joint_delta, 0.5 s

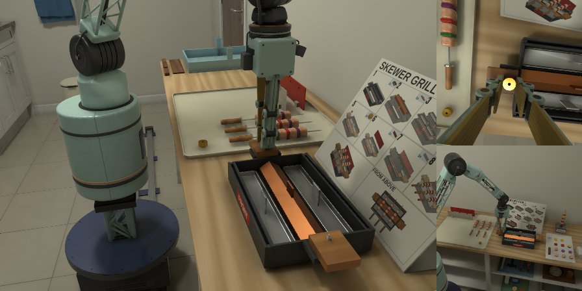R joints 52 29 110 -1 41 -49, 456 -553 104, -1 0 -100, -4 -100 0, 26. Torso joints 16. Base. Camera 189 -1305 482, 17 88 -45, 98 -21 -3

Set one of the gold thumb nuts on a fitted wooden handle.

R501499501505497965474 B500500500
